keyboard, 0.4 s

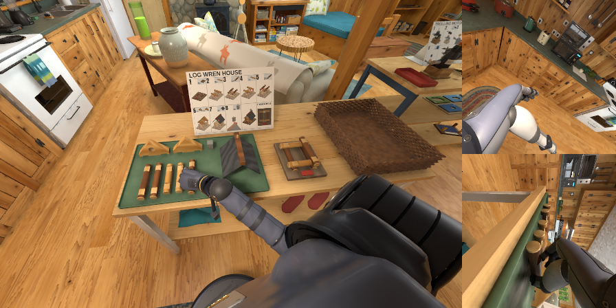R -169 600 393, -16 61 78, -99 -10 -12, 12, tips 15 27 124, 15 65 126, 6 43 74, -10 41 66, -21 39 59. L -579 115 17, -46 45 76, 74 -28 61, 96, tips 15 12 123, 21 -106 124, 4 -106 125, -13 -107 122, -28 -104 102. Base. Head -36 48. Camera 621, -1 76 65, 100 1 0

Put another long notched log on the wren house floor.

R> d1 r7 x12 thumb 1 14 -5 index 2 -14 -5 middle 0 0 -4 ring 0 0 -4 little 1 1 -4
